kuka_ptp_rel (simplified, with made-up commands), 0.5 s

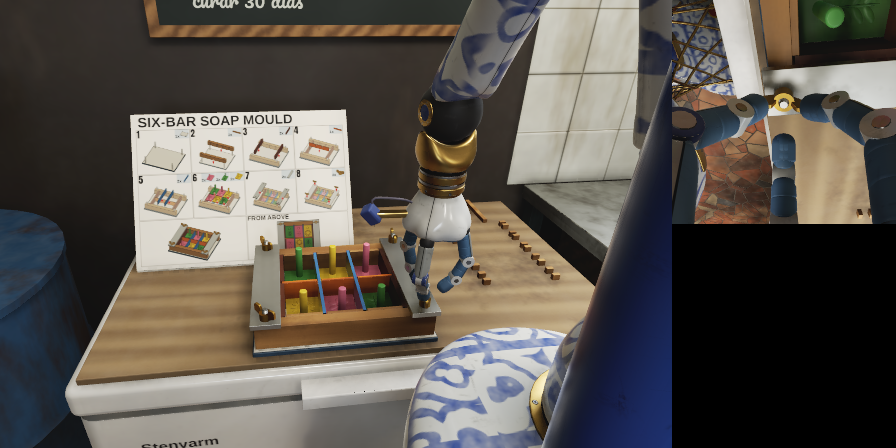R joints -44 9 -24 141 7 31 48, 326 100 963, 1 0 -100, 83 -56 1, 26, tips 0 -21 147, 18 11 147, -18 10 146. Torso joints 585. Base. Camera -184 301 1336, 88 -11 -46, -12 -99 1

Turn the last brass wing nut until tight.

PTP_REL {A1 9.46, A2 -0.17, A3 10.09, A4 -0.59, A5 -3.21, A6 0.41, A7 -56.03}
GRIP(26.2)
